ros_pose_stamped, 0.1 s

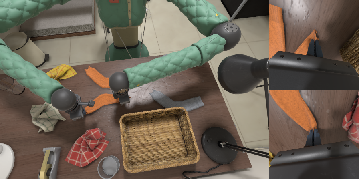R 798 -251 30, 0 0 -100, 98 21 0, 3. L 745 -30 30, 0 0 -100, 98 21 0, 3. Base. Camera 997 16 740, -40 2 -92, 9 100 -1
right_pose: {position: {x: 0.7977, y: -0.2510, z: 0.0296}, orientation: {x: -0.628, y: -0.778, z: -0.001, w: 0.001}}
right_gripper: {position: 0.0031}
left_pose: {position: {x: 0.7448, y: -0.0301, z: 0.0304}, orientation: {x: 0.627, y: 0.779, z: 0.002, w: 0.001}}
left_gripper: {position: 0.0031}
base: {forward: 0.0000, left: 0.0000, turn_left: 0.000}

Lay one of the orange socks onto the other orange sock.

right_pose: {position: {x: 0.7833, y: -0.2521, z: 0.0522}, orientation: {x: -0.642, y: -0.767, z: -0.001, w: 0.001}}
right_gripper: {position: 0.0029}
left_pose: {position: {x: 0.7395, y: -0.0310, z: 0.0531}, orientation: {x: 0.640, y: 0.768, z: 0.002, w: 0.000}}
left_gripper: {position: 0.0002}
